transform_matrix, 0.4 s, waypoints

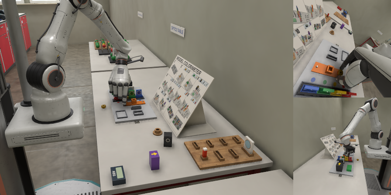R 405 209 40, -1 0 -100, -26 -97 0, 14, tips 21 41 177, 22 89 179, 10 63 100, -14 59 89, -31 58 80. Base. Camera 245 -1022 592, 21 89 -40, 97 -23 -1
matrix: 0.965 -0.261 -0.009 0.405 -0.261 -0.965 -0.001 0.209 -0.008 0.003 -1.000 0.040; gripper: 0.014; thumb: 0.021 0.041 0.177; index: 0.022 0.089 0.179; middle: 0.010 0.063 0.100; ring: -0.014 0.059 0.089; little: -0.031 0.058 0.080
base: 0.000 0.000 0.000

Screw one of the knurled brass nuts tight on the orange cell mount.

matrix: 0.965 -0.262 -0.009 0.405 -0.262 -0.965 0.000 0.209 -0.008 0.002 -1.000 0.040; gripper: 0.003; thumb: 0.002 0.049 0.177; index: 0.040 0.082 0.179; middle: 0.009 0.063 0.100; little: -0.030 0.058 0.079
